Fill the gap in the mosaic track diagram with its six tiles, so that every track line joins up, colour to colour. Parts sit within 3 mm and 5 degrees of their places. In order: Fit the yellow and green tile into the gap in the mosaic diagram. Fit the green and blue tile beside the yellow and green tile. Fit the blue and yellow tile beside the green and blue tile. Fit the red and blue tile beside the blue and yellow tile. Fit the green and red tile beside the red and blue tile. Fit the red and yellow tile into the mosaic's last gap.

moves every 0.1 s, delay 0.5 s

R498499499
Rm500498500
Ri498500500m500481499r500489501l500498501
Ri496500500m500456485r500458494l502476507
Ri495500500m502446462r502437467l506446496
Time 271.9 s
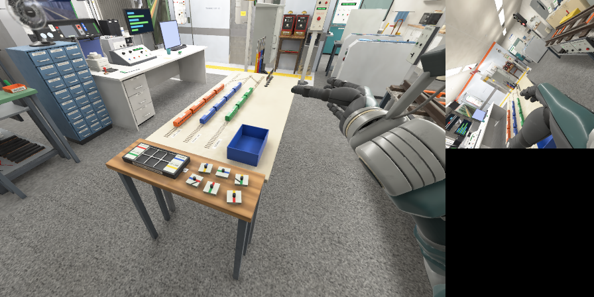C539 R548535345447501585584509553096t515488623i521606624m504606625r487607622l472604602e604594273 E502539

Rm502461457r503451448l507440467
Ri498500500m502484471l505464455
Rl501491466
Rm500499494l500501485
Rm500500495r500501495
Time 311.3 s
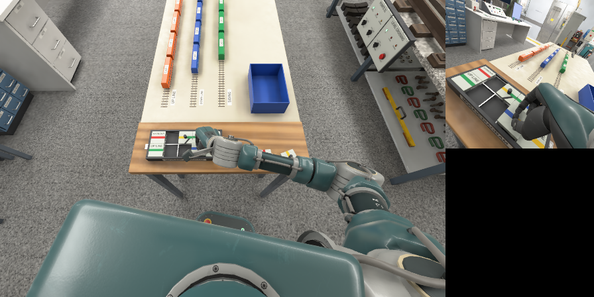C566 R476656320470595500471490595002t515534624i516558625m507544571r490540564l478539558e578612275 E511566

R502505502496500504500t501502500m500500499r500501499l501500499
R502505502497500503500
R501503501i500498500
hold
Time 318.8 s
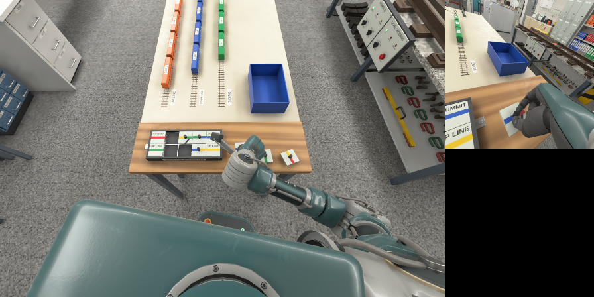C566 R516651317482595527570493571000t515538624i515563625m507544571r490540563l479539557e582621253 E511566

R478498503500462501500e518471518
R479499503500462501500e513470524
R478499503500462501500e507468531
R477499503500462501500e500464538
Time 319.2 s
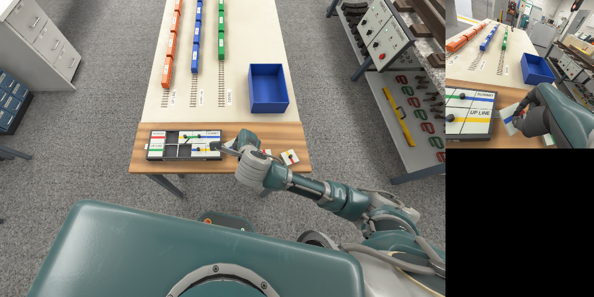C566 R508647317472595516530493595000t515538624i515563625m507544571r490540563l479539557e592611257 E511566

R477499503500463501500e493460544
R479499503500467501500e488458545
R481499503500471501500e482461542
R483499503500472500500e478470536
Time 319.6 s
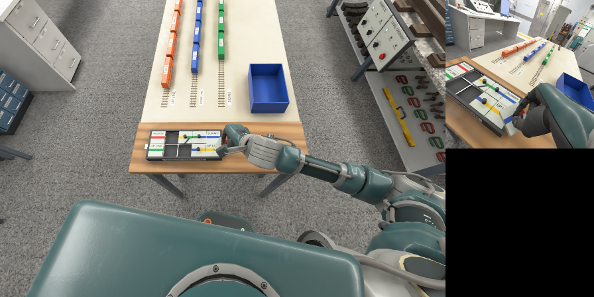C566 R499646318467594498474493596000t515538624i515563625m507544571r490541563l479539557e599599265 E511566

R483499503501472500500e475492525
R482499502500472500500e474515514
R480500500500469500500
R477500500500465500500
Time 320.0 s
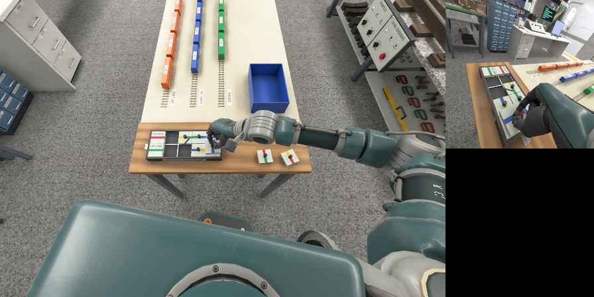C566 R490646318472594481428493569000t515538624i515563625m507544571r490541563l479539557e596583283 E511566

R475499501500463501500
R475499501500462501500
R476502500500462500500
R476503500500463499500e430497517
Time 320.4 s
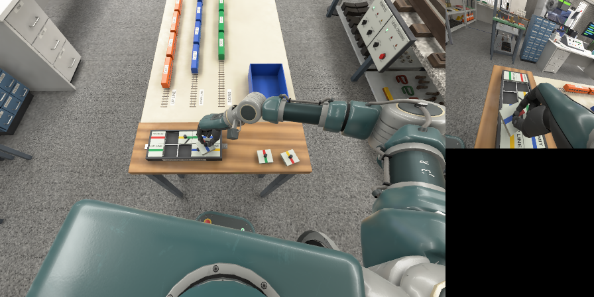C566 R483646320482594471406493534000t515538624i515563625m507544571r490541563l479539557e586579294 E511566

R476507500500470499500
R475514501500480500500e441507499
R481517499500489500500e457512494
R489513499
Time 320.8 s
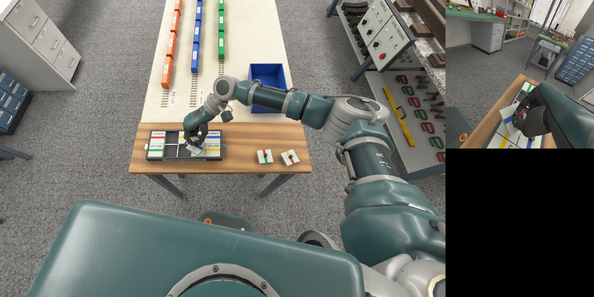C566 R474646320499594465402491480000t515538624i515563625m507544571r490541563l479539557e565585303 E511566

R496508500
R499504500
hold
hold
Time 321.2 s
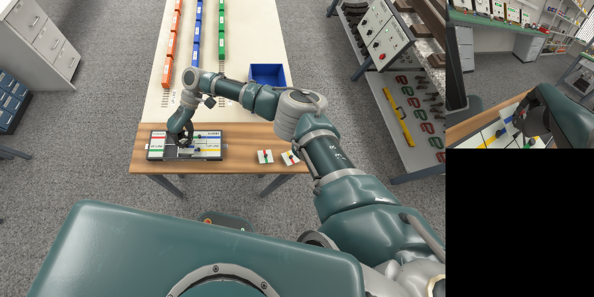C566 R465649320514594467420491440000t515538624i515563625m507544571r490541563l479539557e538586306 E511566

hold
hold
hold
R501500499
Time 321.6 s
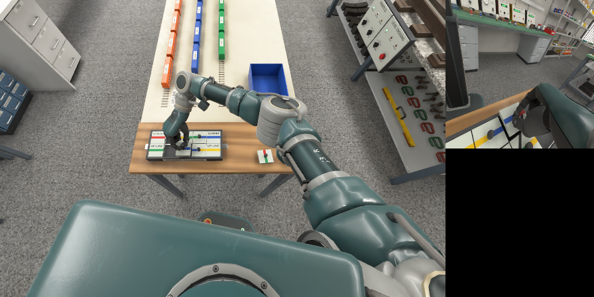C566 R462653321515594468423491437000t515538624i515563625m507544571r490541563l479539557e531588305 E511566

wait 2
R501501500501499502500
R501503501503499504500
R501505501504500505500
R501504499504500504500
R501503499
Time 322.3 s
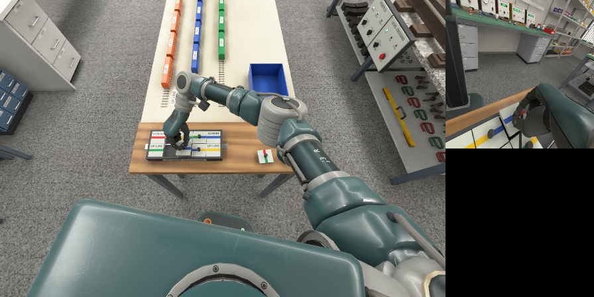C566 R462653321515594468423491437000t515538624i515563625m507544571r490541563l479539557e531588305 E511566

R501503499501500501500
R501502497
R503502495
R501503497498500498500
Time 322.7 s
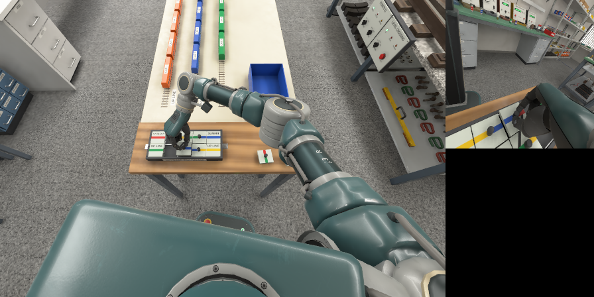C566 R462655321510595472423490437000t515538624i515563625m507544571r490541563l479539557e534589305 E511566

R499505500496500496500
R497506501496500496500
R498506501497500496500t500501500i500496499
hold
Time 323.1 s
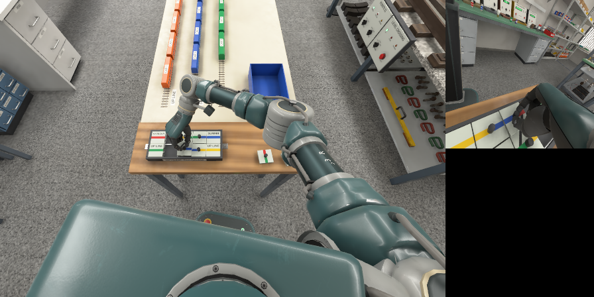C566 R462656321508596474424489436000t515538624i515563625m507544571r490541563l479539557e536590304 E511566

R499500500
hold
hold
Ri500498499
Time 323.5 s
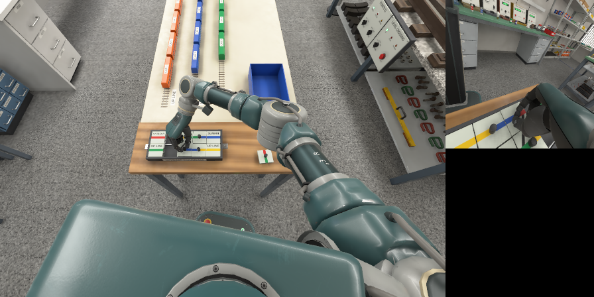C566 R462658321512594470423490437000t515539624i515564625m507544571r490541563l479539557e531591304 E511566

R500499499t500501500i500499500
Rt500499500i500501500
R500498499t500498500i500501500
R500496499t500498500i500502500
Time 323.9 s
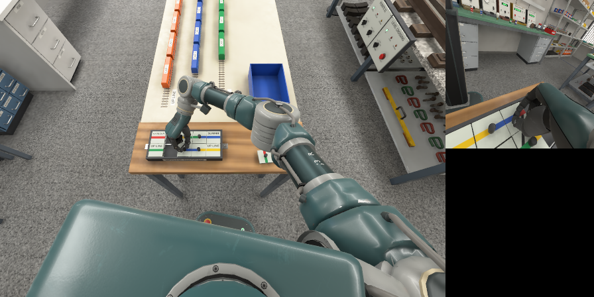C566 R462659322514594468423490437000t516539624i515564625m507544571r490541563l479539557e528591304 E511566

R501493499t500497500i500503500
R505488498t500492500i500506500m500500501r500500501
R511483497500500501500t500490500i500504500m500500502r500500502l500500502
R522478496503502503500i500501500
R534475495507505505500t499495500i500498500m500500502r500500502e565491502
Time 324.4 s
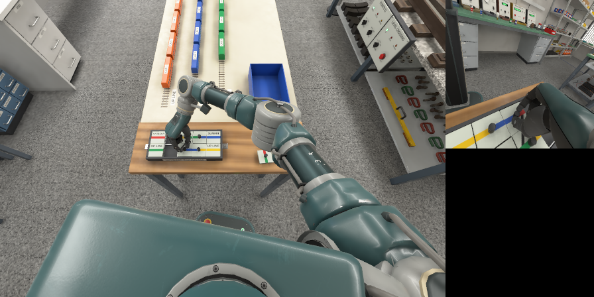C566 R462658321514594469423490437002t516537624i515565625m507544571r490541563l479539557e529591304 E511566

R547481492509507506500l500500501e578492493
R555491489511509507500e582496481
R557498488512509508500m499500501r500500501e579499470
R557500488512509508500e573498462
